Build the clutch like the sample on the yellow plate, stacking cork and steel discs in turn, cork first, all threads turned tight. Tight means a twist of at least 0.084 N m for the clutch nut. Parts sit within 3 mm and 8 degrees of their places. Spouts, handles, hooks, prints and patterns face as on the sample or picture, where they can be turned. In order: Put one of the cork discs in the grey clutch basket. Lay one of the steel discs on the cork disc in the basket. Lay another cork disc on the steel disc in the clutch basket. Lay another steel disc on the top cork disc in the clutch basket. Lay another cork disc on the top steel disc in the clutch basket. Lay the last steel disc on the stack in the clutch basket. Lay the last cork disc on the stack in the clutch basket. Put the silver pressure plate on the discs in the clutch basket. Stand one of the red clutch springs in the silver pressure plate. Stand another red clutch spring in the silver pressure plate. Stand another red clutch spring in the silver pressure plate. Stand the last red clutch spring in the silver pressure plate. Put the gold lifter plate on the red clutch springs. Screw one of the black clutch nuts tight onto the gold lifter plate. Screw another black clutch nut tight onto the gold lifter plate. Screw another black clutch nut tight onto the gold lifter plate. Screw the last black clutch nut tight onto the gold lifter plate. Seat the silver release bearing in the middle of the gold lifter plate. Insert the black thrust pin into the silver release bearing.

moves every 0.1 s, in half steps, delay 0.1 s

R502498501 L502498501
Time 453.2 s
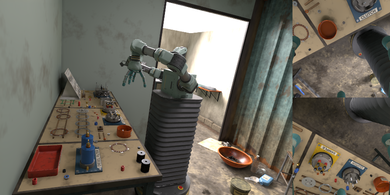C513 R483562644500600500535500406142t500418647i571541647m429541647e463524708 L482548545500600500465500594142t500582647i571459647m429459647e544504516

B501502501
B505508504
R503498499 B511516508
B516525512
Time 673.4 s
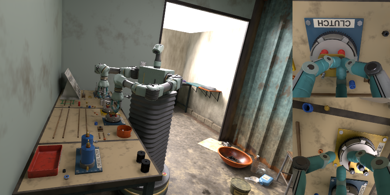C513 R415601630501600500600499498023t500480646i517510647m483510647e390549695 L455609575500600500576501435000t500506645i507496645m493496645e516558540

L503504499500550500500t500487492i480511486m518510487
L503504499498590499500t500486492i479512485m519511486
L503504499498624499500t500485491i478512484m520511485
L503504499500644500500t500485490i477513483m521512484
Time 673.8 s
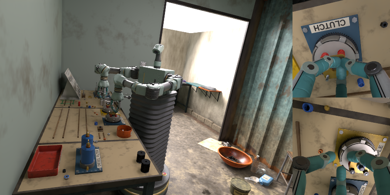C513 R415601630501600500600499498023t500480646i517510647m483510647e390549695 L455609575500600500547500412000t500506645i507496645m493496645e516554540

L503504499500652500500t500484490i477513482m522513483
L504504498500654500500
L503504499499656502500e501468498
L504504498499656502500
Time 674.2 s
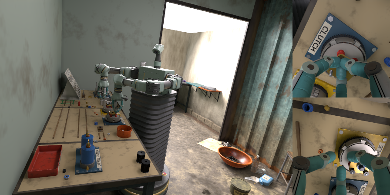C513 R415601630501600500600499498023t500480647i517510647m483510647e390549695 L455610575500600500469500405000t500506645i507496646m493496645e516547539

L504504498500656500500
L504504498500656500500
L501504498500656500500
L501504498500656500500
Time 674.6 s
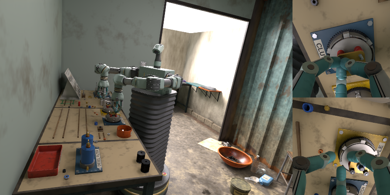C513 R415601630501600500600499498023t500480646i517510647m483510647e390549695 L455610575500600500414500449000t500506645i507496645m493496645e515543540

L501504498499656502500
L501504498499656502500
L501504498499656502500
L501504498500656500500
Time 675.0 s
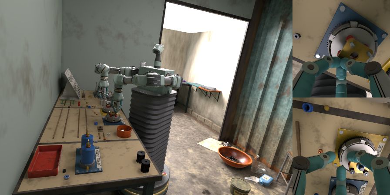C513 R415601630501600500600499498023t500480647i517510647m483510647e390549695 L455610575500600500404500529000t500506645i507496645m493496645e515537540

L501504498500656500500
L501504498500656500500e493482508
L501504498499656502500
L501504498499658502500
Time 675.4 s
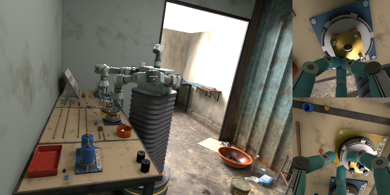C513 R415601630501600500600499498023t500480647i517510647m483510647e390549695 L455610575500600500466500594000t500506645i507496645m493496645e514532542

L501504498500658500500
L501504498500658500500
L501504498500656500500
L503504499500656500500
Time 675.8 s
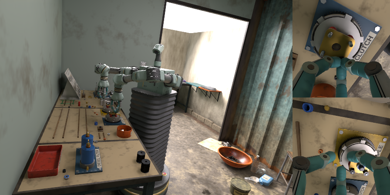C513 R415601630501600500600499498023t500480646i517510647m483510647e390549695 L455610574500600500546500589000t500506645i507496645m493496645e514528543

L503504499500642500500
L503504499500618500500t500484489i476513481
L503502499500582500500t500487491i479512484m519511485
Lt500497497i491505493m508504494
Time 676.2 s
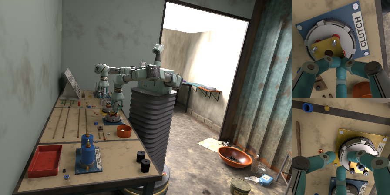C513 R415601630501600500600499498023t500480646i517510647m483510647e390549695 L455610574500600500591500541000t500506645i507496645m493496645e513526544

L503500499500518500500t500507501i503498500m496497500
L504496500500498500500t500510502i507495501m492495502
L504494500500470500500t500512503i508494502m491494503
L504494500500438500500t500511503m494496502
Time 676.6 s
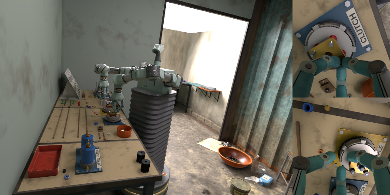C513 R415601630501600500600499498023t500480647i517510647m483510647e390549695 L455610574500600500593500537014t500515646i513493646m487493646e513526544

L502496501499404502500t500503501i503499501m498499501
L502496501500378500500t500499500e501522494
L502498501500362500500i500501500
L503498502500352500500i499500500
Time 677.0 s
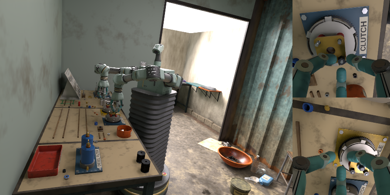C513 R415601630501600500600499498023t500480646i517510647m483510647e390549695 L454609574500600500559500581019t500518647i516491647m485492647e514528543

L504498500500350500500t500499500
L503496502500348500500
L504498500500348500500
L503498502500348500500
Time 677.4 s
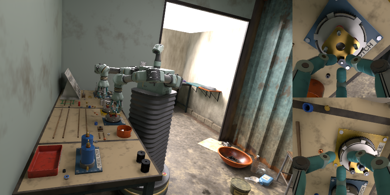C513 R415601630501600500600499498023t500480646i517510647m483510647e390549695 L455609574500600500492500600018t500517647i515491647m485492647e514530542

L503498499500348500500
L503498499500348500500e501532494
L502498501500348500500
L503498502500348500500
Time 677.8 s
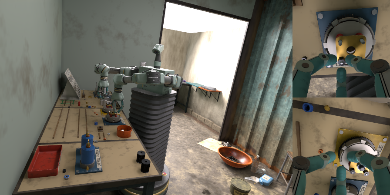C513 R415601630501600500600499498023t500480646i517510647m483510647e390549695 L455609574500600501416500555018t500517647i515491647m485492647e515535541

L503498502500348500500
L503498502500348500500
L504498500500348500500
L503498499498350499500
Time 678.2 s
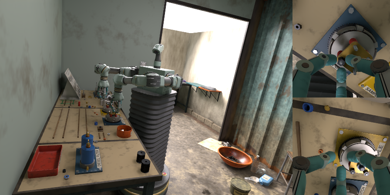C513 R415601630501600500600499498023t500480646i517510647m483510647e390549695 L455610574500600501401500487018t500517647i515491647m485492647e515538540

L503498499498350499500e498540499
L502498501500350500500
L503498502500366500500
L504500500500394500500
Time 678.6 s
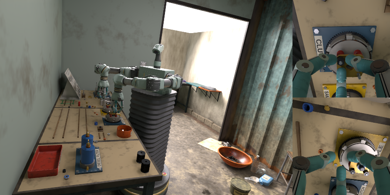C513 R415601630501600500600499498023t500480646i517510647m483510647e390549695 L455610574500600500441500420018t500517647i515491647m485492647e516544539

L504502500500428500500
L502502501500458500500t500499500i499501500m501500500
L502502501500478500500t500495500i496503500m505502500
Li495503500
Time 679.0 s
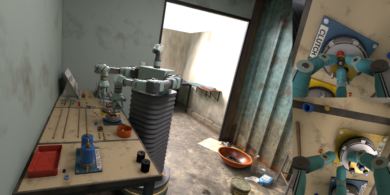C513 R415601630501600500600499498023t500480646i517510647m483510647e390549695 L455610574500600500478500402015t500515647i514492647m486492647e516548539

Lt500495500i495503500m505503500
Lt500495500i499500500m505503500
Lt500496498i493504497m506504497
Lt500488493i483510489m516509489
Lt500482488i474515481m524514481
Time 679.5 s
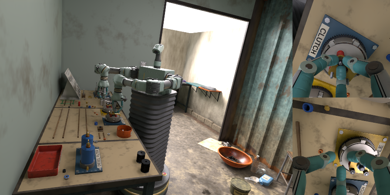C513 R415601630501600500600499498023t500480646i517510647m483510647e390549695 L455610574500600500479500402008t500511647i511494647m490494648e516548539

Lt500487492i480511486m519511487
Lt500493496i486507491m513507492
L504504498500506500500i485508491m514508491
L504504498500518500500t500492495i484508489m515508490
L504504498499548502500t500491495i483509489m516509489
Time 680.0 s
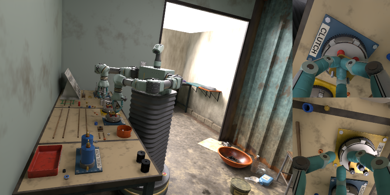C513 R415601630501600500600499498023t500480646i517510647m483510647e390549695 L455610575500600500479500402000t500506644i508496645m493496645e516548539

L504504498499588502500t500490494i482509488m517509488
L504504498499620502500t500489494i481510487
L504504498500638500500t500488493i480511486m518510486
L504504498498646499500t500488492i480511485m519511485
